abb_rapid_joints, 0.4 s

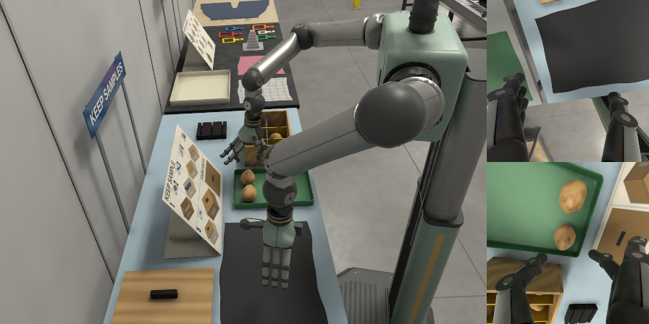R joints 78 27 -100 89 -67 -14 118, 558 -102 129, 12 7 -99, 85 51 14, 66, tips 0 -43 145, 23 95 135, 0 41 147, -23 98 133. L joints -21 120 -10 128 -47 4 -138, 348 439 230, 0 0 -100, 0 -100 0, 126, tips 0 76 145, 23 -74 147, 0 -74 147, -23 -74 147. Torso joints 890. Base. Camera 241 1103 1052, 22 -77 -60, -97 -23 -5
T_ROB_R: MoveAbsJ [78.5,26.9,-99.6,88.6,-67.4,-14.2,118.4], vmax, fine, tool0;
T_ROB_R: g_MoveTo 65.9;
T_ROB_R: Set_thumb [0.0,-42.6,144.9];
T_ROB_R: Set_index [23.0,95.5,135.2];
T_ROB_R: Set_middle [0.0,41.0,146.5];
T_ROB_R: Set_ring [-23.0,97.7,133.4];
T_ROB_L: MoveAbsJ [-20.9,119.5,-10.2,127.6,-47.4,3.6,-138.1], vmax, fine, tool0;
T_ROB_L: g_MoveTo 126.1;
T_ROB_L: Set_thumb [0.0,75.7,144.9];
T_ROB_L: Set_index [23.0,-74.1,146.5];
T_ROB_L: Set_middle [0.0,-74.1,146.5];
T_ROB_L: Set_ring [-23.0,-74.1,146.5];
Set_torso [889.5];
Set_base [0.0,0.0,0.0];

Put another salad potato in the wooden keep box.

T_ROB_R: MoveAbsJ [73.2,23.8,-102.1,81.4,-61.6,-17.0,121.3], vmax, fine, tool0;
T_ROB_R: g_MoveTo 66.3;
T_ROB_R: Set_thumb [0.0,-42.4,144.5];
T_ROB_R: Set_index [23.0,100.1,131.2];
T_ROB_R: Set_middle [0.0,40.8,146.5];
T_ROB_R: Set_ring [-23.0,102.4,128.7];
T_ROB_L: MoveAbsJ [-20.7,119.6,-10.3,127.7,-47.5,3.6,-138.0], vmax, fine, tool0;
